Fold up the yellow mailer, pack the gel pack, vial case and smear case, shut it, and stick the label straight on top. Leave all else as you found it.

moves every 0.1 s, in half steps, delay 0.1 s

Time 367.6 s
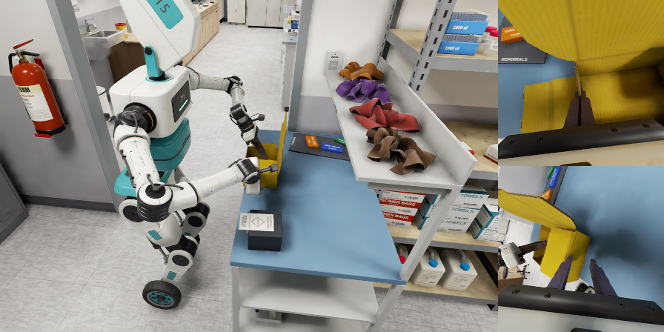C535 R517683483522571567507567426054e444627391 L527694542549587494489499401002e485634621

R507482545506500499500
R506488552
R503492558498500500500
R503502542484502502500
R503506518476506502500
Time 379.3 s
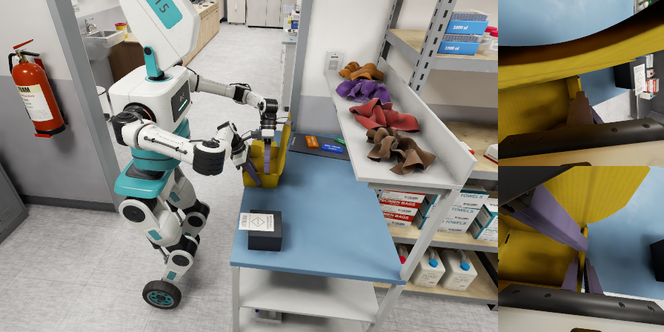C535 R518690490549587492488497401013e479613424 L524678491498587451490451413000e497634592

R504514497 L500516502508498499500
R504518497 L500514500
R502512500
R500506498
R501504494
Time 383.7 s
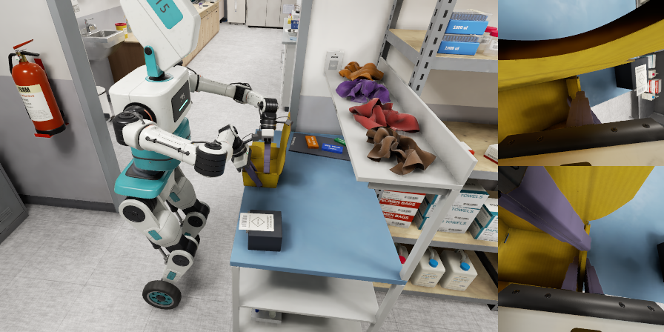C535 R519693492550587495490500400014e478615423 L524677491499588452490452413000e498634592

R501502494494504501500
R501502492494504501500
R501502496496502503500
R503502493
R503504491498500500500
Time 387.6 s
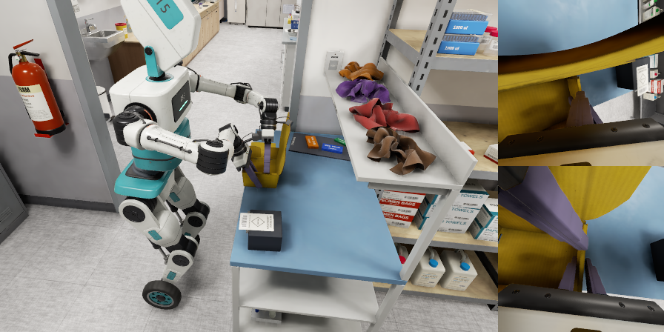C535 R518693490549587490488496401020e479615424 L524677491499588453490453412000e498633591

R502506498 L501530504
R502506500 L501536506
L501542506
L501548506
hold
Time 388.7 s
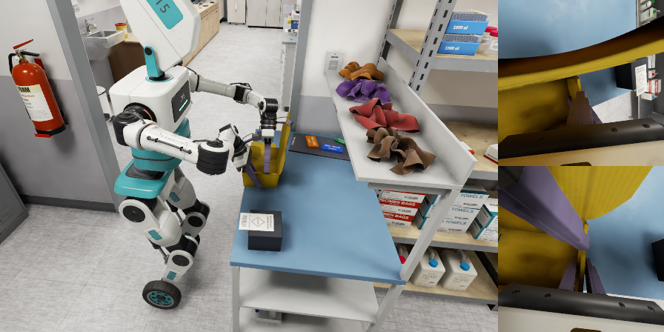C535 R519694491549587492489497401019e478616423 L524677491498588453491453412000e498633591

L499460547504490499500
L498456577508482501528
R500504500 L497466596512470502500
R500508500 L493476600515458504537
R500510500 L493486596513448508500
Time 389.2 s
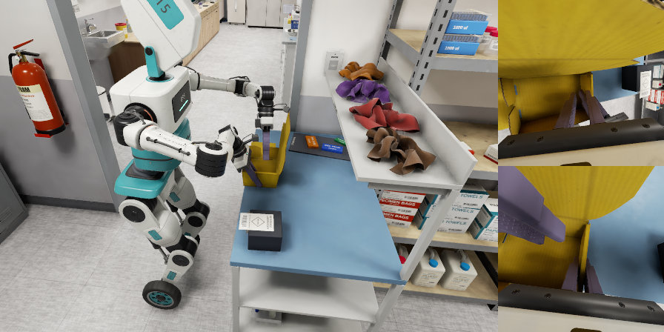C535 R519694491549587496491500400013e478616422 L523669507504591459504459409028e496628603

R500510500 L491494586512440510521
R500510500 L492504568508434511500
L492512552506432511519
L491516546504432514500
L490516542502432514519
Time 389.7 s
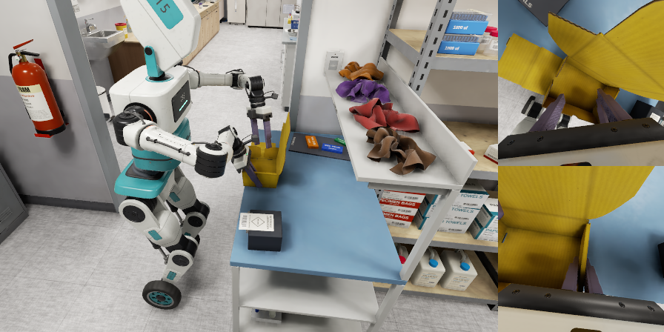C535 R519694491550587496491500400013e478616422 L521669529516595475562471428089e491625617

L490516540504432512500
L490516542504432512520
L490514542504432512500
L490514538502436512500
R500510500 L494510523501460506500
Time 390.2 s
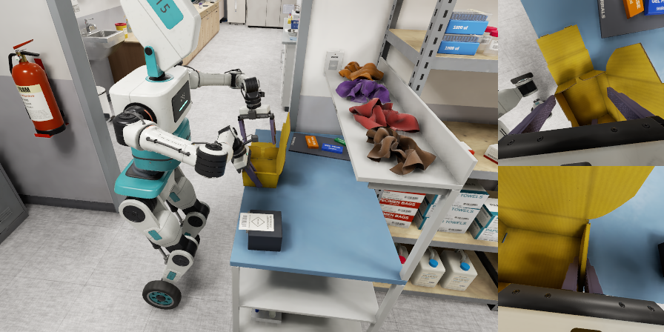C535 R519694491550587496491500400013e478616422 L518672540518598488595480475128e489626619

hold
hold
hold
hold
L502500500500500502500
L502502500
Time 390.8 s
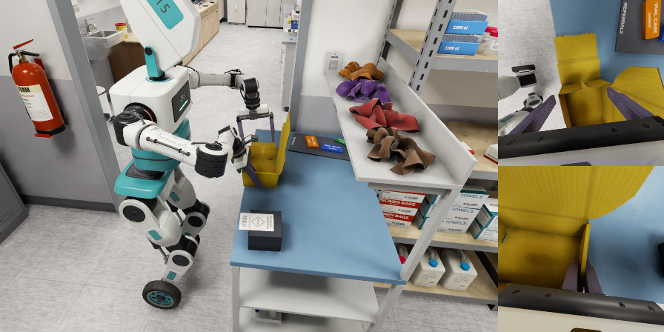C535 R519694491550587496491500400013e478616422 L517673543517598491598482492128e489626619

hold
hold
hold
L502518500
L504536501
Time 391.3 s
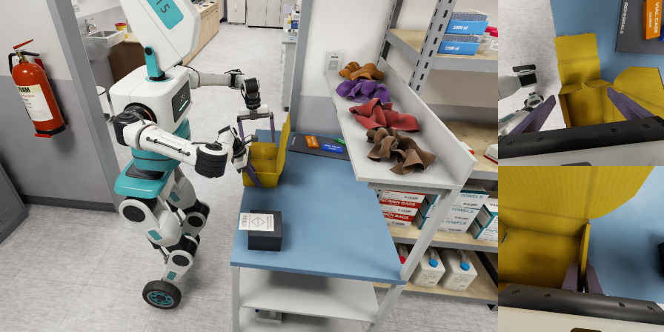C535 R519694491550587496491500400013e478616422 L517674543516598492598483492128e489626619

L508536501
L512528500
L508524499
L504520499
hold
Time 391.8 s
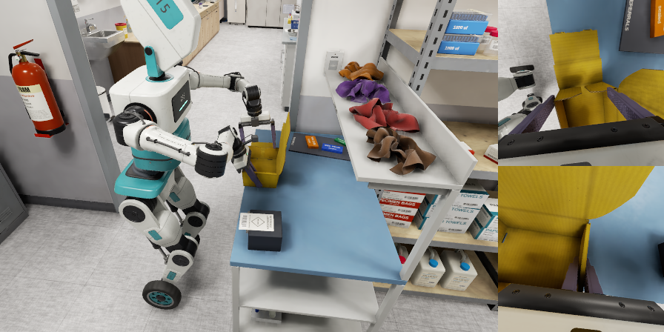C535 R519694491550587496491500400013e478616422 L519682543517598492598483492128e488630620

hold
L502510502500500502497
hold
L502508502501500504494
hold
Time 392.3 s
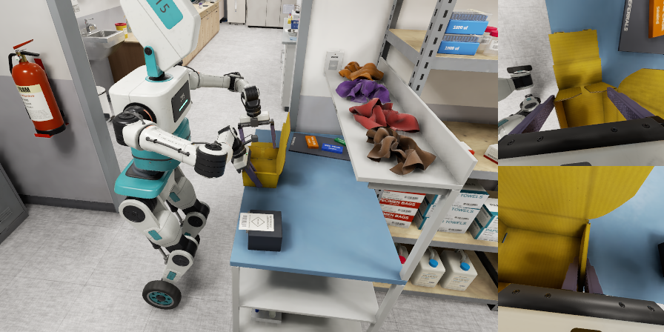C535 R519694491550586496491500400013e478616422 L519682543518598491598481492126e487630620

hold
hold
L500508500501500504497
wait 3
R500510500500500502494
R500510500500500502494
R500510500500500502494
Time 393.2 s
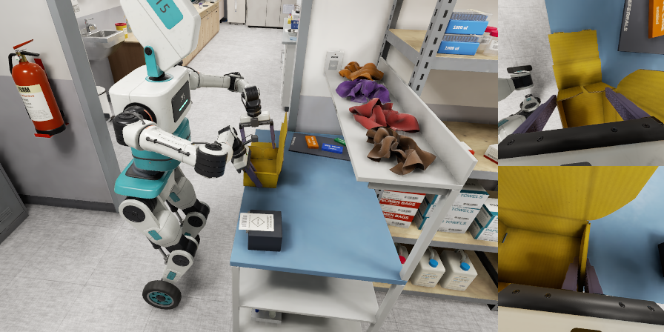C535 R519694491550586496491500400013e478616422 L519682543518598491598481492119e487630620

hold
R500510500498498502494
R500510502498498502495
R500510502498498502495
R500510502498498502495
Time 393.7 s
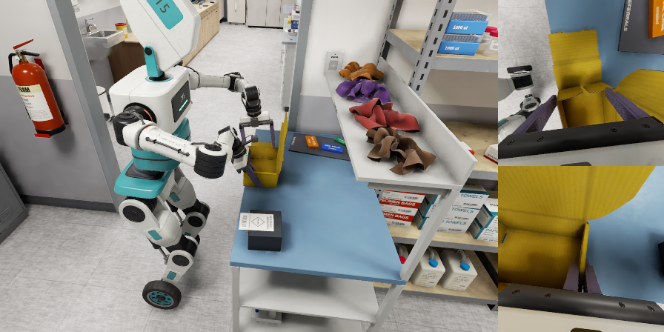C535 R519694491550587496491501400009e477616422 L519682543518598492598481492119e487630620

hold
hold
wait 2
L498496500501500504506
L494474501
L495458495498510502494
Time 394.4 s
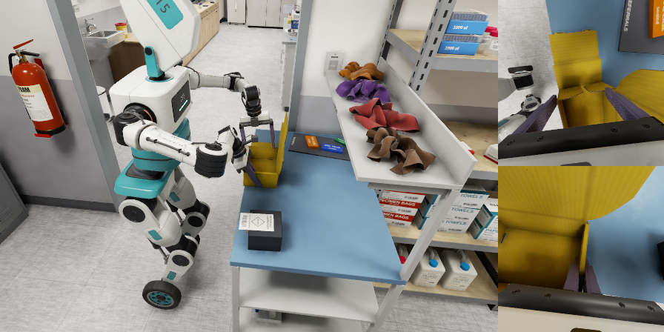C535 R519694491550587495490500400008e478616422 L519681543517598492598482492119e488630620

L498454484498528498500
L504464471499546494468
L510476462498560490500
L512484458496568488460
L512486458496570488479
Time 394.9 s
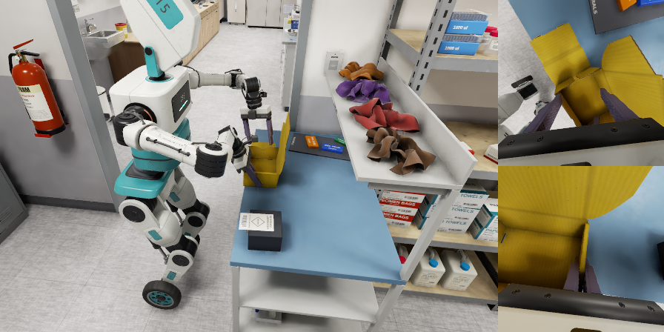C535 R519694491550587495490500400008e478616422 L520671535518597482583475450076e490625617

L512488458498570488478
L512488458498570488500
L512490449496570488479
L511494438492570489500
L510502422489564492480
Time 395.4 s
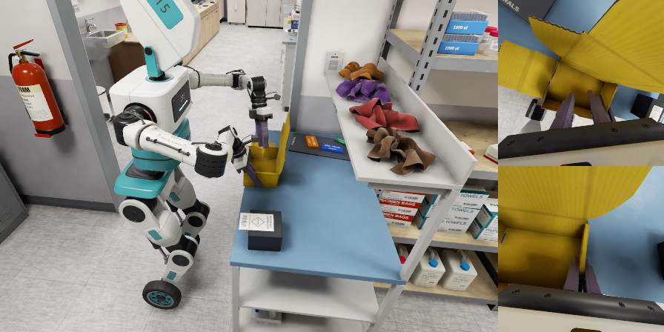C535 R519694491550587495490500400008e478616422 L522667523512594470537467413033e492625613

L511514405487556494500
L511522399487546494487
L506526408487536496500
L502530425490524498500
L499534443493512497500
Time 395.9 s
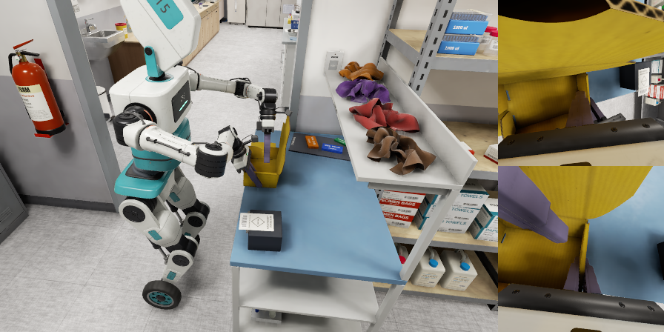C535 R519694491550587495490500400008e478616422 L524673496499589455493455411000e498630594

L499532466
L500526486
L502520498
hold
hold
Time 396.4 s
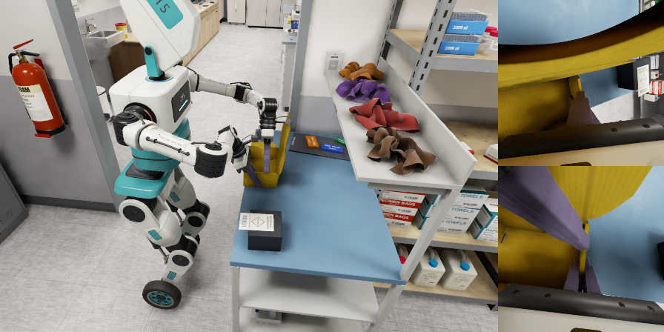C535 R519694491550587495490500400008e478616422 L524677491499589454491454412000e498633591

R500508500 L500520502
R500508498 L501528504
R499506496498498502500 L501536504
R499506494498500502510 L503542506
R499506494498500502505 L503544506
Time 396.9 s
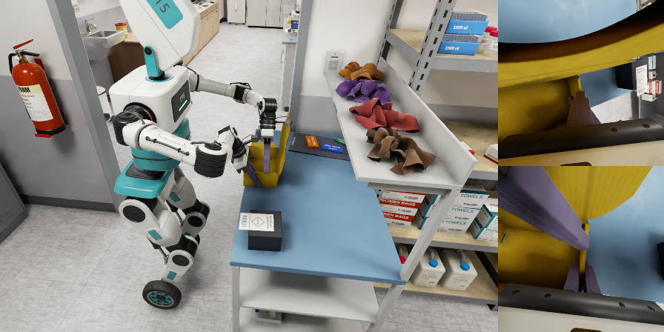C535 R519694491550587495491500400008e478616422 L524677491499588452491452413000e498633592

hold
hold
hold
R500506498
hold
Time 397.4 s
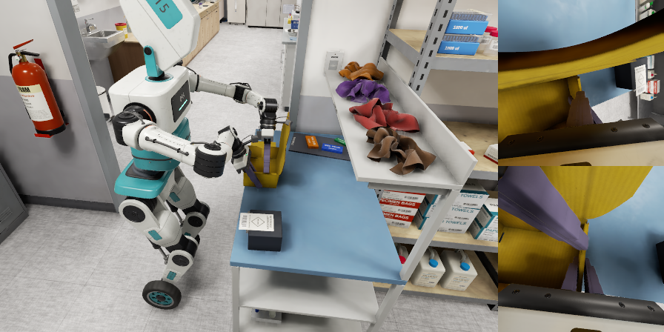C535 R519694490550586495490500400013e477616422 L524678491499587451491451413000e497634592

hold
hold
hold
hold
hold
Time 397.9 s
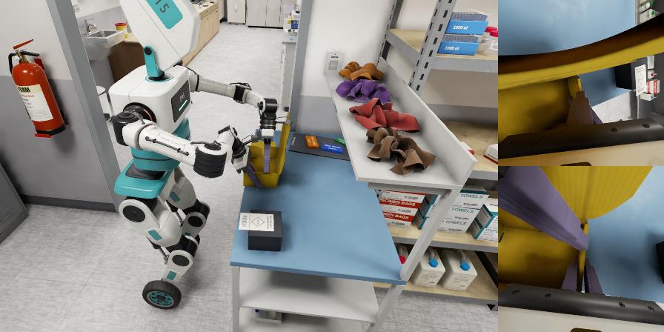C535 R519694490550586495491500400013e477616422 L524678491499587451491451413000e497634592

hold
hold
hold
hold
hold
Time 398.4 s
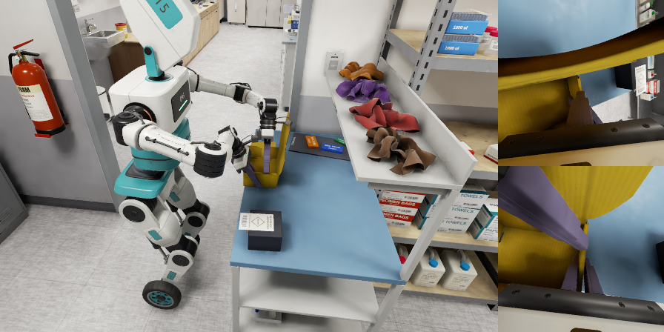C535 R519694490550586495491500400013e477616422 L524678491499587451491451413000e497634592

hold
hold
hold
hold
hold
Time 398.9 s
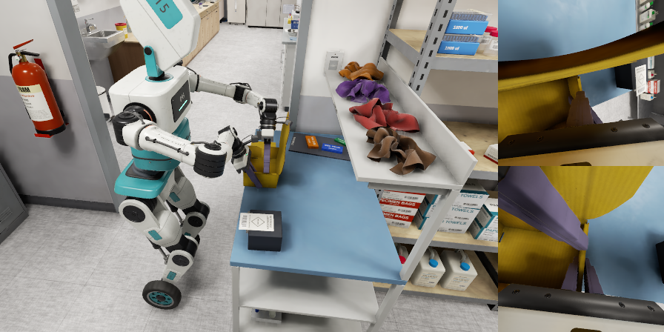C535 R519694490550587495491500400013e477616422 L524678491499587451491451413000e497634592

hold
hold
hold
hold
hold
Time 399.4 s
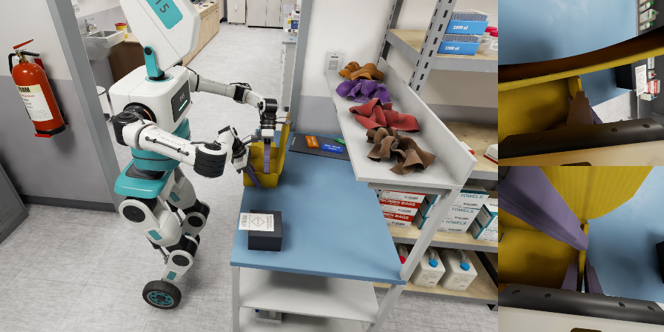C535 R519694490550587495491500400013e477616422 L524678491499587451491451413000e497634592

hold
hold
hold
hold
L501546506
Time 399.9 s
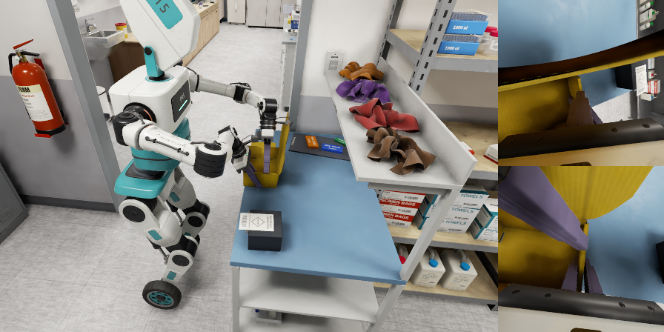C535 R519694490550587495491499400013e477616422 L524678491499587451491451413000e497634592

L501550508
R500506498 L502552510
hold
hold
hold
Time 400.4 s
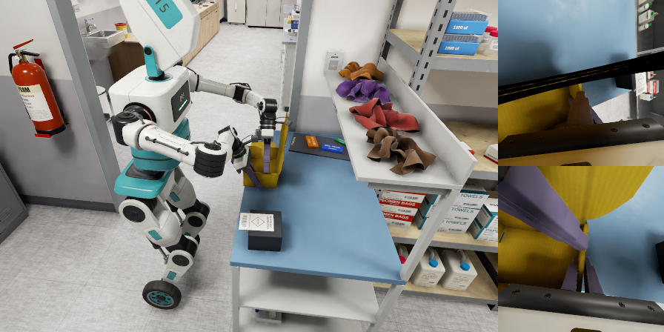C535 R519694490550586495491499400013e477616422 L524678491499587450491450414000e497634593

hold
hold
hold
hold
hold
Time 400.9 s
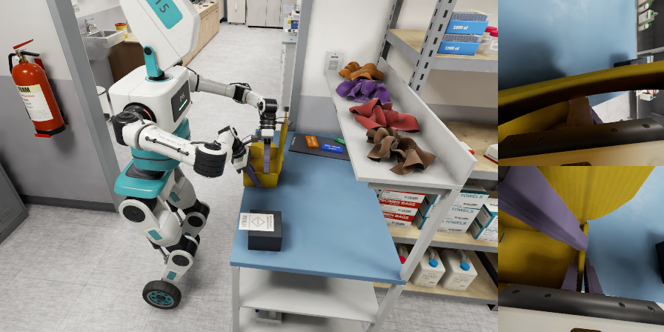C535 R519694490550586495491499400013e477616422 L524678491499587450491450414000e497634593

hold
hold
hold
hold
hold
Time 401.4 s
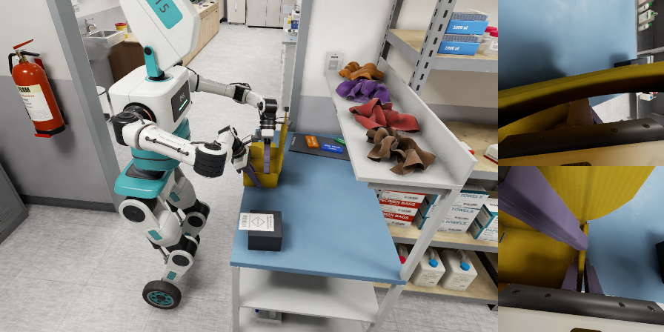C535 R519694490550586495491499400013e477616422 L524678491499587450491450414000e497634593

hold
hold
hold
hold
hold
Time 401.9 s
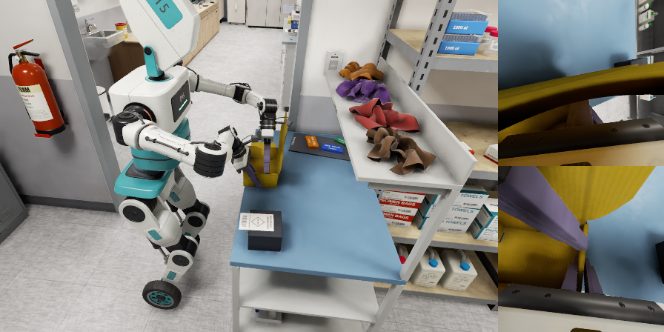C535 R519694490550586495491499400013e477616422 L524678491499587450491450414000e497634593

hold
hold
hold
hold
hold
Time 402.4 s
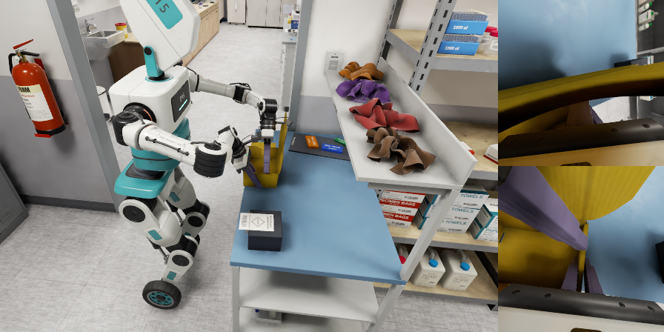C535 R519694490550586495491499400013e477616422 L524678491499587450491450414000e497634593

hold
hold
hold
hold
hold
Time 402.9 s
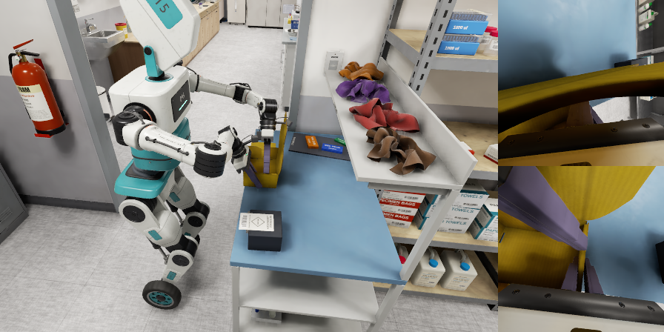C535 R519694490550586495491499400013e477616422 L524678491499587450491451414000e497634593

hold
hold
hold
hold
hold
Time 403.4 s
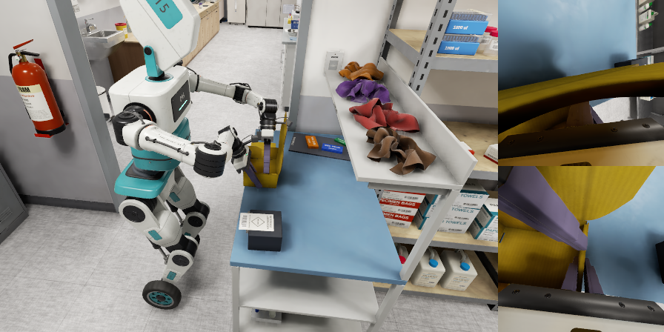C535 R519694490550586495491499400013e477616422 L524678491499587450491451414000e497634593

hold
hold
R500506498500500502495 L501546506
R500504500 L501534506
R500504502500498502487 L503520504
R501502504502498502500 L502506502
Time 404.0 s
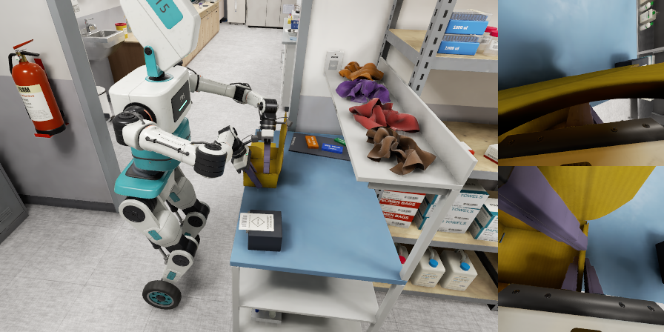C535 R519694490550587495491499400013e477616422 L524678491498588452491452413000e497634592

R501502506 L501490506
L502474536506498497500
L501466571504500497510
L498478593503500495508
R498502502 L495492598505500495510
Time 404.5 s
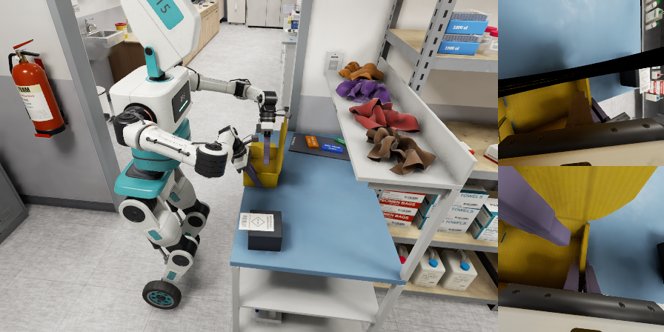C535 R519694491550587496491500400008e478616422 L524673502500589455491455411000e497631598

R492502503 L493500598505500495500
R484502504 L491500599505500495510
R478502503502502500500 L483502598505500495500
R478502501 L477502597506502497511
R480502501500502502500 L472502593506502497500
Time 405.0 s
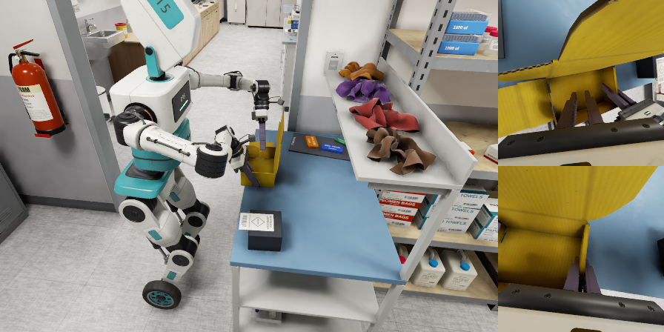C535 R515694492550587496491501400008e478616422 L521672529506591459489460409030e487629621

R480502501 L470502594506502497511
R480502503500502500500 L470504594506502497500
R480502503 L468506592506502497508
R488502502500502502500 L472512591506498497500
R496502501 L476520593505496495504
